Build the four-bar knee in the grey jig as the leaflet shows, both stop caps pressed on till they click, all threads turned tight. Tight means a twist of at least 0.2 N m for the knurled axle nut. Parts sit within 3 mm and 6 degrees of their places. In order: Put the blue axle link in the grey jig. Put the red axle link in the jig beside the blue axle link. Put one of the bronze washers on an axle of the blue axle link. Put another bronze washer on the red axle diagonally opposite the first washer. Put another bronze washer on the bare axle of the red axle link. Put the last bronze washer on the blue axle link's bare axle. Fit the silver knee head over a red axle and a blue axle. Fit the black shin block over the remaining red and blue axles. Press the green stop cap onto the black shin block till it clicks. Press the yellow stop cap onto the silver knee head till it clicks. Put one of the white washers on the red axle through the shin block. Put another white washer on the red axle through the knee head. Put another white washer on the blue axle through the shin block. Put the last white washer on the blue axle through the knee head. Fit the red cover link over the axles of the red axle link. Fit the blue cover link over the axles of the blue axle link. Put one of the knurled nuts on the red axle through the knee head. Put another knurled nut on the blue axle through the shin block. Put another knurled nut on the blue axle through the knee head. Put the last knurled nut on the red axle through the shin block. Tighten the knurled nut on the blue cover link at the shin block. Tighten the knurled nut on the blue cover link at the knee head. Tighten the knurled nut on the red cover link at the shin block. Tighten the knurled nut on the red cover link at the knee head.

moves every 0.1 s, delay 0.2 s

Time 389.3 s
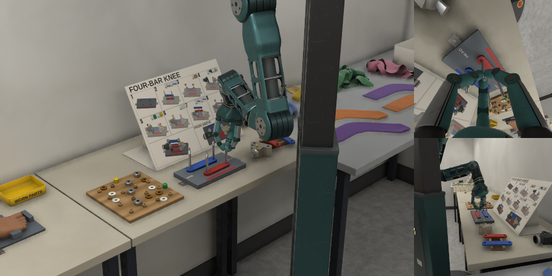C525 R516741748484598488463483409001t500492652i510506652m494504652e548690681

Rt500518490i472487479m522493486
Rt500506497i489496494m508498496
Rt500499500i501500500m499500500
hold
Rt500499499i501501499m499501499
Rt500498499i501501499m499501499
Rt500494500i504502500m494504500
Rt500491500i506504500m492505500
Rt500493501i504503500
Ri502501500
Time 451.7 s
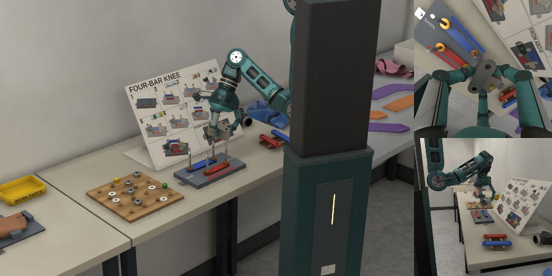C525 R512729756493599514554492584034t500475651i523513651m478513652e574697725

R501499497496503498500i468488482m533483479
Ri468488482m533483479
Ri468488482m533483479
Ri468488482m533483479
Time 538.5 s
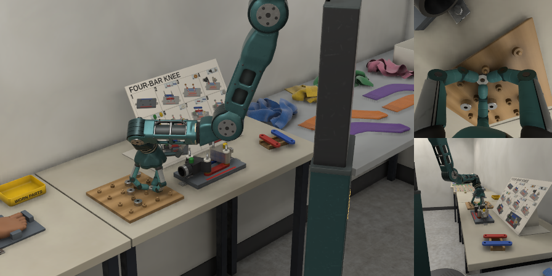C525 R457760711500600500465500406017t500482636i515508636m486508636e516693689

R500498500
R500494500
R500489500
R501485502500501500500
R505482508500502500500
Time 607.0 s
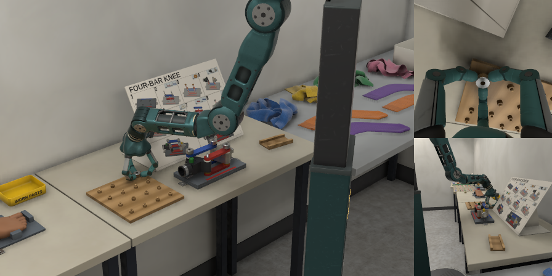C525 R443760732500600500552500415023t500480636i517510636m483510636e515692696

R500497500t500503498
R500493500
R500489500
R499485499
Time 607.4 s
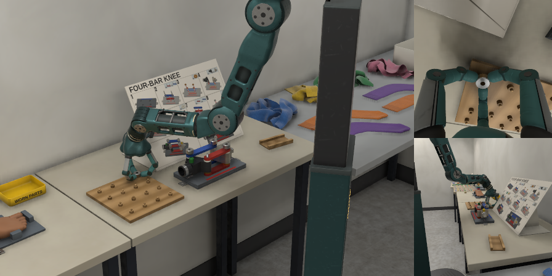C525 R444760732500600500552500415021t500481635i516509636m483510636e515692696

R497478493500495500500
R494471485500488500500
R491465473501480500500
R488460464501474500500
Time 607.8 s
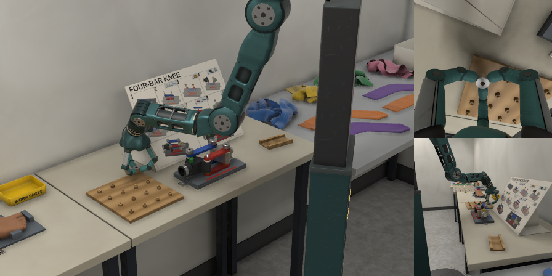C525 R443753731500600500554500416021t500480635i516509636m483510636e515692696

R487462463500473500500
R488468469500476500500
R493481482500486500500
R498493494
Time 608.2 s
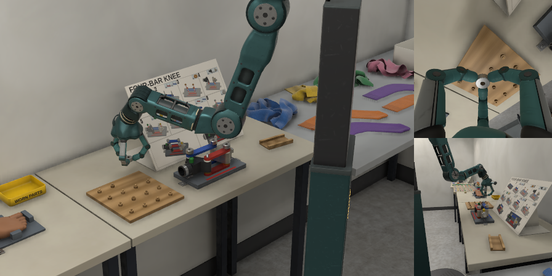C525 R438737717499600501579501439021t500480635i516509636m483510636e516692692

hold
hold
hold
hold
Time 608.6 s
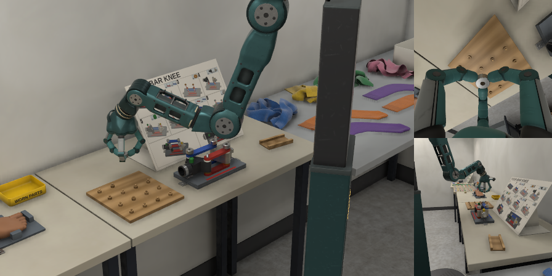C525 R437732713499600502586502449021t500480635i516509636m483510636e515692692

R499498500
R500492500e500492500
R500487500e501486500
R500486500e501485500
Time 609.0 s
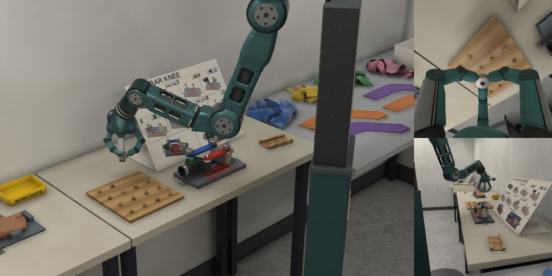C525 R436732713499600501586501449021t500480635i516509636m483510636e515692692

R501492500e500491500
hold
Rt500503499i495496496m505496496
Ri495496496m505495496
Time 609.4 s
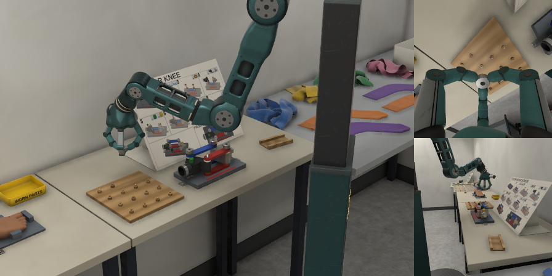C525 R437727713499600501586502449021t500480635i516509636m483510636e515687692

hold
Ri495496497m505496497
Ri495496497m505495497 B495500494
Ri495496497m505495497 B484500482
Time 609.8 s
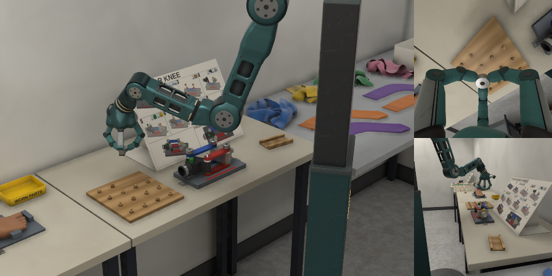C525 R437727713499600501586501449021t500480636i516509635m484509636e515687692

Ri495496497m505495496 B470501465
R504498500i495496497m505495496 B458502450
Ri495496497m505495496 B448503438
R505497500i495496497m505495497 B441504433
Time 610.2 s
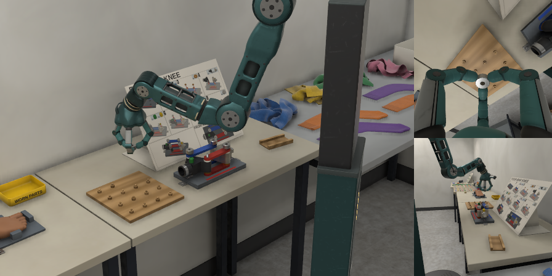C525 R446728719500600501582501443021t500480636i516509636m484509636e521687692

Ri495495497m505495497 B439504430
Ri495495497m505495497 B441504432
Ri495495496m505495496 B446503438
Rt500504498i495495496m505495496 B454502448
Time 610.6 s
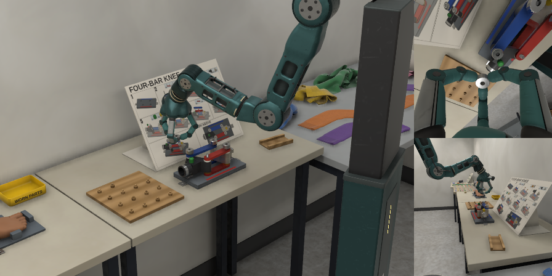C525 R481727733499600501569502428021t500480636i516509636m484509636e547687692

Ri495495496m505495496 B465502460
Ri496495497m505495497 B479501475
R497502501i496495497m505495497
R495502501i496495497m505495497
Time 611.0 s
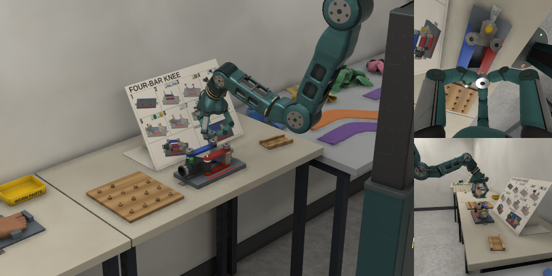C525 R507727739499600502558502418021t500480636i516509636m484509636e568687688

Ri496495497m505495496
Ri496495497m505495496
Ri496495497m505495496
Ri496495497m505495497
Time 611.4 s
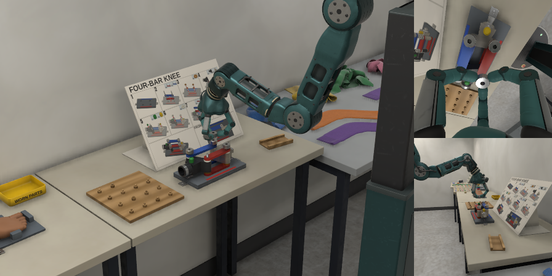C525 R506728739500600502558501418021t500480636i516509636m483510636e570687687

Ri496495497m505495497
Ri496495497m505495497
Ri496495497m505495496
Ri496495497m505495496
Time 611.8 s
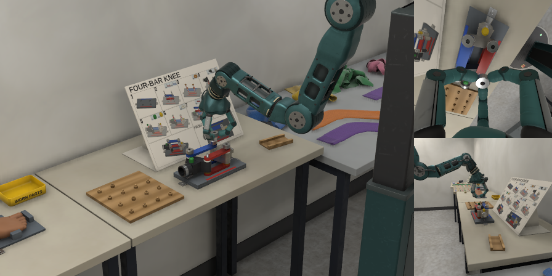C525 R507727738500600502558502418021t500480636i516509636m483510636e569687687

Ri496495497m505495496
R497502494500497500500i496495497m505495497
R491506487500492500500i496495497m505495497
R488510485500490500500i496495497m504495497
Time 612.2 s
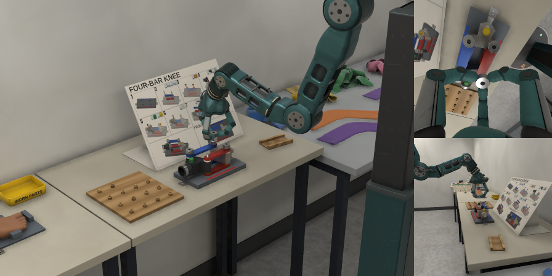C525 R506727739500600502558501419021t500480636i516509636m484510636e569687687

R489512486500491500500i496495497m505495496
R493509491500495501500i496495497m505494496
R498504496500498501500i496495497m505494496
Ri496495497m504495497
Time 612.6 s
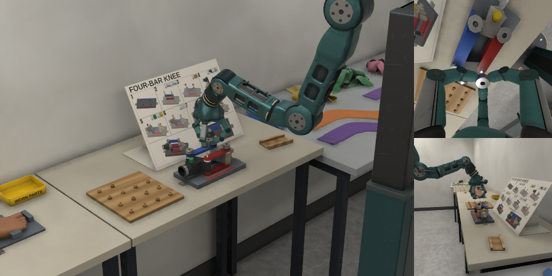C525 R502731733500600502567501426021t500480636i516509636m483510636e569687686

Ri496495497m504494497
Ri496495497m504494497
R499504501i496495497m504494496
R498510500i496495497m504494496
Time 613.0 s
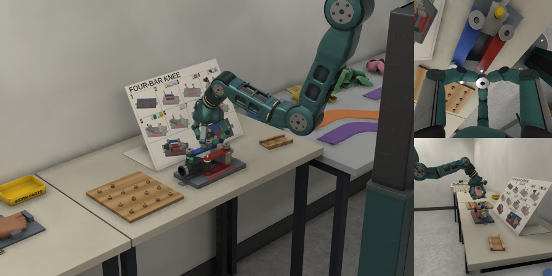C525 R502732732499600502568502427021t500480636i516509636m483510636e570687685

R499513500i496495497m504494496
R500513500i496495497m504494497
R501511500i496495497m504494497
R500509500i496495497m504494497
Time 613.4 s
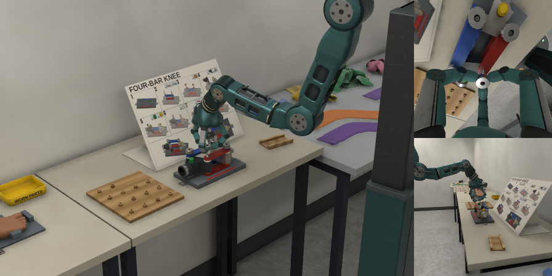C525 R501736732499600501568502427021t500480636i516509636m484510636e570687685

R500507500i496495497m504494497
R500506500i496495497m504494497
R500505500i496495497m504494496
R500505500t500504497i496495497m504494496
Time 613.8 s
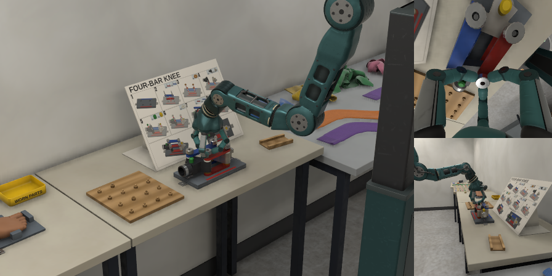C525 R501740732499600502568502427021t500480636i516509636m483510636e570688685

Ri496495497m504494496
R501501500i496495497m504494497
R501500500i497495497m504494497
Ri497495497m504494497
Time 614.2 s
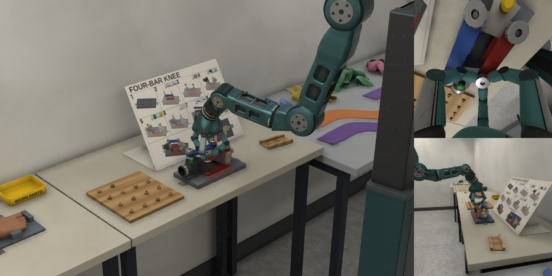C525 R501742732499600501568502427021t500480636i516509636m484510635e570688685

Ri497495497m504494497
R501499500500505500500i497495497m504494497
R501499500500513500500i497495497m504494497
R501500500500522500500i497495498m504494497
R501500500500530500500i497495498m504494497
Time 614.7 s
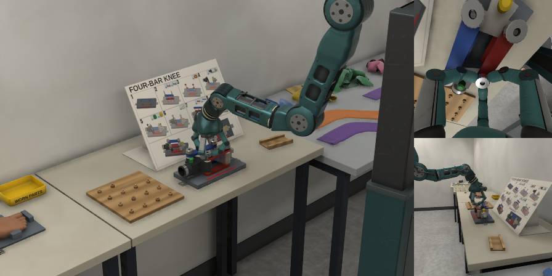C525 R501742732499600502565502424021t500480636i516509635m483510636e570688685

R501500500500534500500i497495498m504494497
R501500500500536500500i497495497m504494497
R501500500500537499500i497495497m504494497
R501500500500537499500i497495497m504494496
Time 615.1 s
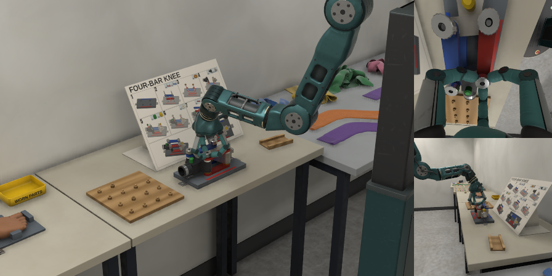C525 R501742732500600502526502403021t500480635i516509636m483510636e566686685

R501500500500536500500i497495497m504494496
R501499500500535500500i497495497m504494496
R501499500500530500500t500504498i497495497m504494496
R501499500500523500500i497495497m504494496
